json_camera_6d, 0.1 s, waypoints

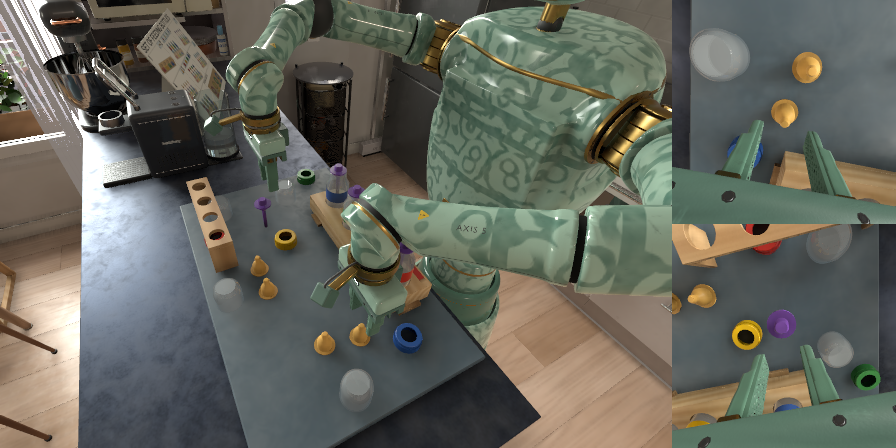R -138 -92 712, -2 72 70, -46 -63 63, 34. L 46 147 555, -3 72 70, -45 -63 63, 43. Base. Camera 572, 3 -72 -69
{"right": {"position": [-0.138, -0.092, 0.712], "rotation": [-0.887, 0.307, -0.345, -0.461, -0.627, 0.628], "gripper": 0.034}, "left": {"position": [0.046, 0.147, 0.555], "rotation": [-0.890, 0.299, -0.343, -0.454, -0.628, 0.631], "gripper": 0.043}, "base": [0.000, 0.000, 0.000]}

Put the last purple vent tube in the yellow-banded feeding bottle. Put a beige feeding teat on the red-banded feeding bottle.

{"right": {"position": [-0.159, -0.075, 0.720], "rotation": [-0.886, 0.297, -0.355, -0.462, -0.627, 0.628], "gripper": 0.034}, "left": {"position": [0.044, 0.150, 0.557], "rotation": [-0.890, 0.285, -0.357, -0.455, -0.628, 0.632], "gripper": 0.043}, "base": [0.000, 0.000, 0.000]}
